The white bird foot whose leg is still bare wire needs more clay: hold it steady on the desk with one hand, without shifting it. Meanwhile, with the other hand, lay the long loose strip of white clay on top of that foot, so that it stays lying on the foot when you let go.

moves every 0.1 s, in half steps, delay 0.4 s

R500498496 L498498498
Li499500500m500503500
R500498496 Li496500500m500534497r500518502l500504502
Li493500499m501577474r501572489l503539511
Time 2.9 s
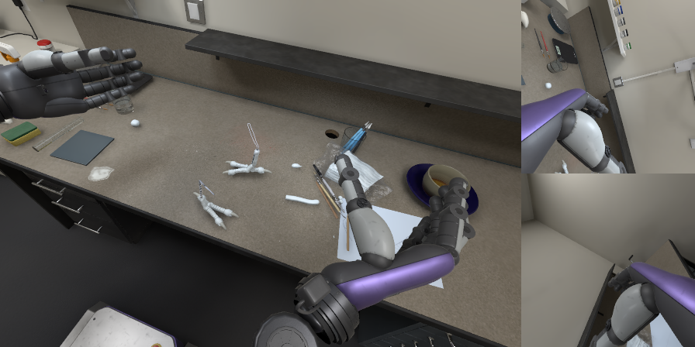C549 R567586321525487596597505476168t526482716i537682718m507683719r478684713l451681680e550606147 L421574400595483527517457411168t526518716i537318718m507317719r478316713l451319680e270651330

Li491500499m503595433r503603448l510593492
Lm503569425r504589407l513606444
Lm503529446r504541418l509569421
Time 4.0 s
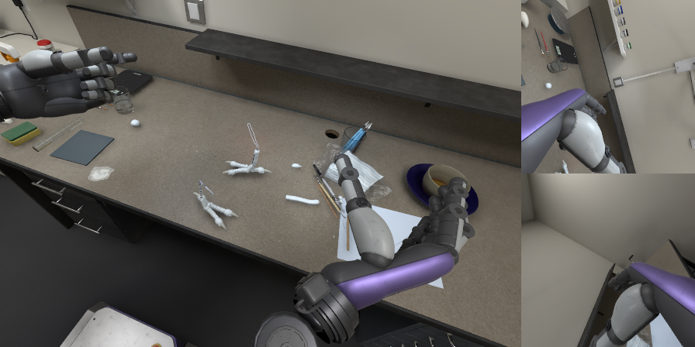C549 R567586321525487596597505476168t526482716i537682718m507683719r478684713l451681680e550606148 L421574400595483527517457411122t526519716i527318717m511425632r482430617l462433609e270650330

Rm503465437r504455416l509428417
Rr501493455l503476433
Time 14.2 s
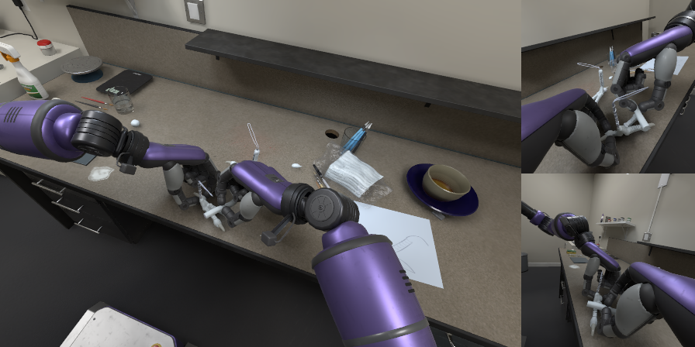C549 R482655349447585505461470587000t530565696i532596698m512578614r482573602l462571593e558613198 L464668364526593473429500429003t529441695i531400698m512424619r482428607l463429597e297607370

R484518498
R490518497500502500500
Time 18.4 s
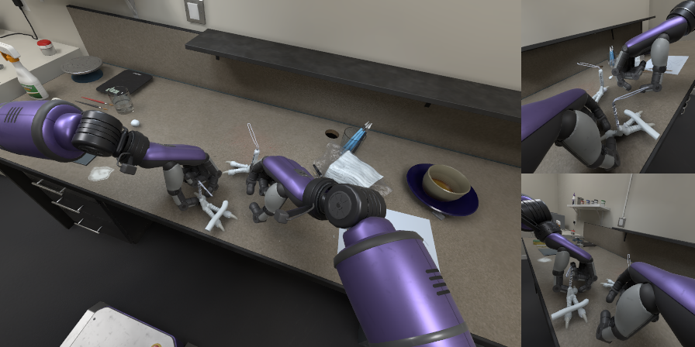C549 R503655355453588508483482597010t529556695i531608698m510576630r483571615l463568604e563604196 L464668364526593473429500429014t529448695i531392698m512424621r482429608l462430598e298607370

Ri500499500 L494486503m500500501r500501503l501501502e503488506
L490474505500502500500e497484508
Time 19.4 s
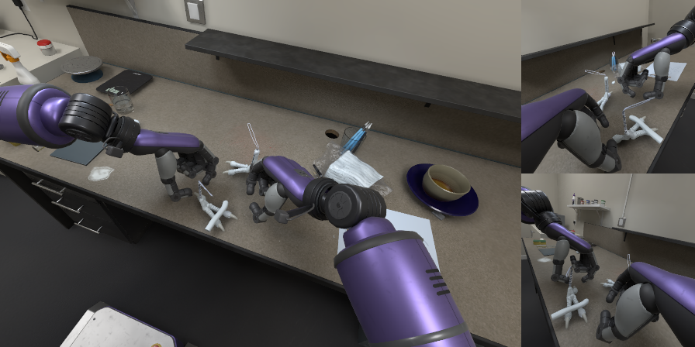C549 R503655355453588508483482597009t529556695i531608698m510576630r483571615l463568604e563604196 L461657368530591473429502429021t529451696i529385698m511424629r482430616l463432604e292602373

Le502494502
hold
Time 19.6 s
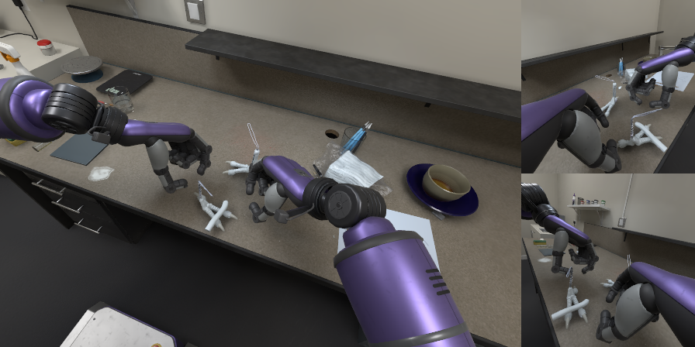C549 R503654355453588508483482597010t529556695i532608698m510576630r483571615l463568604e563604196 L458649371536589473435504424021t529451696i529385698m511424629r482430616l463432604e287602373

L500498498500500500500
hold
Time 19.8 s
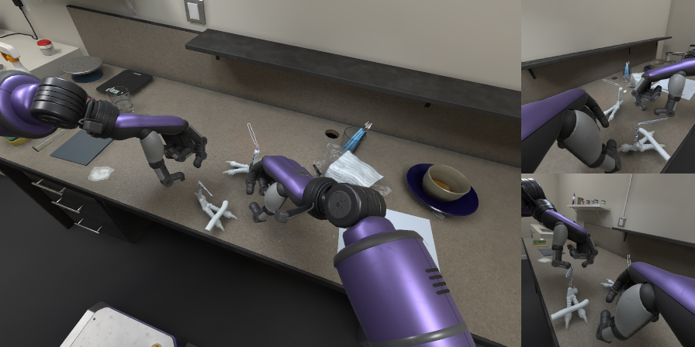C549 R503654355453588508483482597010t529556695i532608698m510576630r483571615l463568604e563604196 L456645373541588474440504420021t529451696i529385698m511424629r482430616l463432604e284603373

hold
R500498498
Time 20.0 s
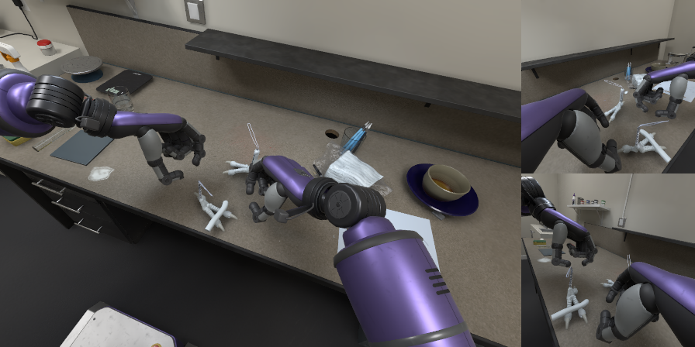C549 R503654355453588508483482597010t529556695i532608698m510576630r483571615l463568604e563604196 L456644373541587474440504420021t529451696i529385698m511424629r482430616l463432604e284602373

hold
hold
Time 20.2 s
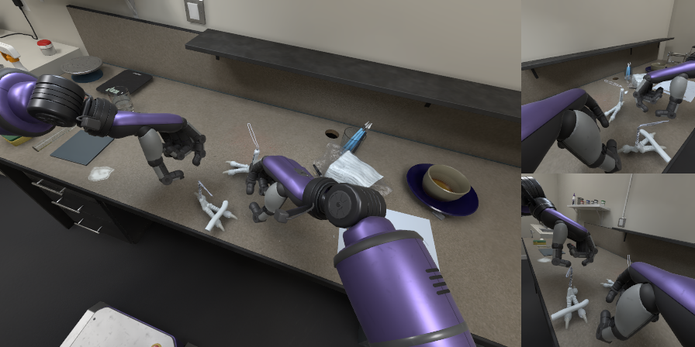C549 R503654355453588508483482597010t529556695i532608698m510576630r483571615l463568604e563604196 L456644373541588474440504420021t529451696i529385698m511424629r482430616l463432604e284602373

hold
hold
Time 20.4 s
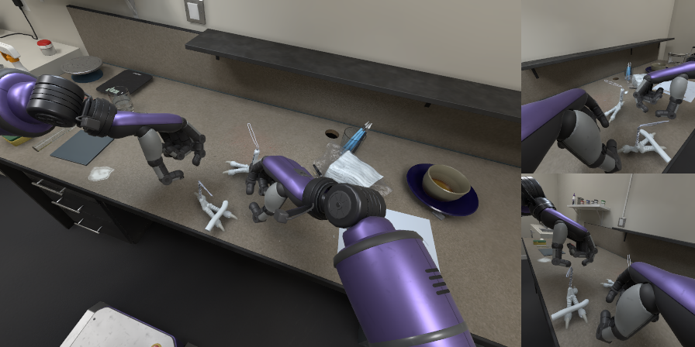C549 R503654355453588508483482597010t529556695i532608698m510576630r483571615l463568604e563604196 L456644373541587474440504420021t529451696i529385698m511424629r482430616l463432604e284602373

hold
hold
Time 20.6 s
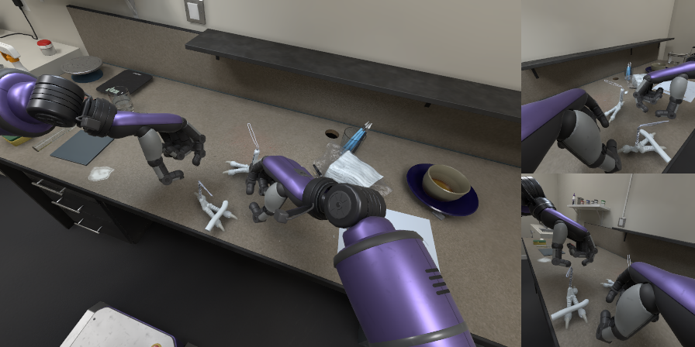C549 R503655355453588508483482597010t529556695i532608698m510576630r483571615l463568604e563604196 L456644373541587474440504420021t529451696i529385698m511424629r482430616l463432604e284602373

hold
hold
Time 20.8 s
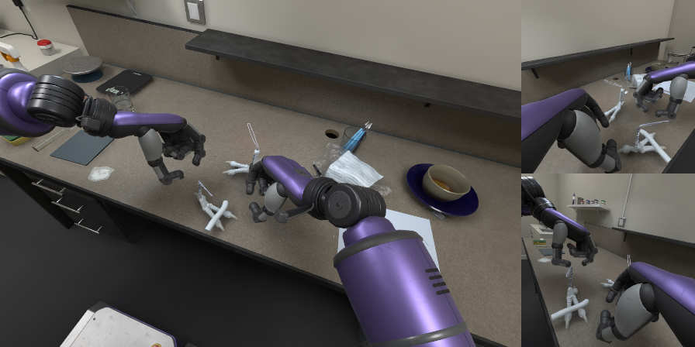C549 R503655355453588508483482597010t529556695i532608698m510576630r483571615l463568604e563604196 L456644373541587474440504420021t529451696i529385698m511424629r482430616l463432604e284602373

hold
hold
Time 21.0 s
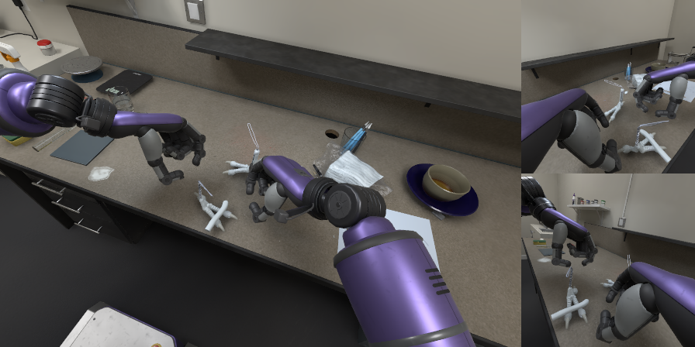C549 R503655355453588508483482597010t529556695i532608698m510576630r483571615l463568604e563604196 L456644373541587474440504420021t529451696i529385698m511424629r482430616l463432604e284602373

hold
hold
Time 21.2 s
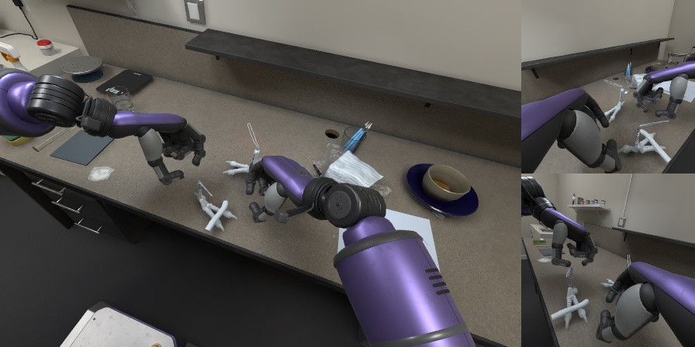C549 R503655355453588508483482597010t529556695i532608698m510576630r483571615l463568604e563604196 L456644373541587474440504420021t529451696i529385698m511424629r482430616l463432604e284602373

hold
hold
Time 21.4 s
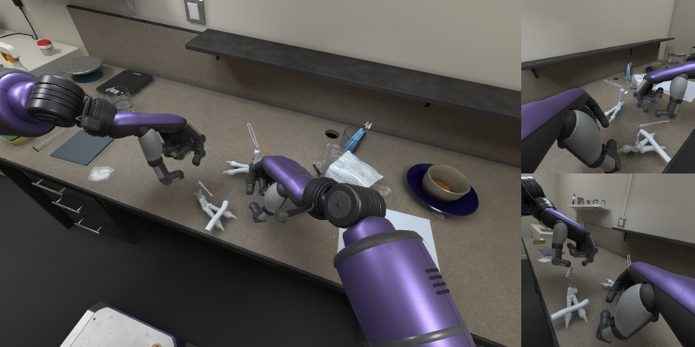C549 R503655355453588508483482597010t529556695i532608698m510576630r483571615l463568604e563604196 L456644373541587474440504420021t529451696i529385698m511424629r482430616l463432604e284602373

hold
hold
hold
hold
hold
hold
hold
hold
hold
Ri499500500
hold
hold
hold
hold
hold
hold
hold
Ri500500499
hold
Ri501500500m499500500
hold
hold
Ri501500500m499500500
Rm500501500
hold
Rm501500500
hold
Ri499499500
hold
hold
hold
Ri499500500
hold
Ri499500500m501500500
Ri499500500
Ri499500500
Ri499500500
hold
hold
hold
hold
hold
hold
hold
hold
hold
hold
hold
Rm499500500
Ri500499499
hold
Ri501500500
hold
hold
hold
hold
hold
hold
hold
hold
hold
hold
hold
hold
hold
hold
hold
Ri499500500
hold
hold
hold
hold
hold
hold
hold
hold
hold
hold
hold
Ri501500500
hold
hold
hold
hold
hold
hold
hold
Ri499500500
Rm501500500
hold
Ri499500500
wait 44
done
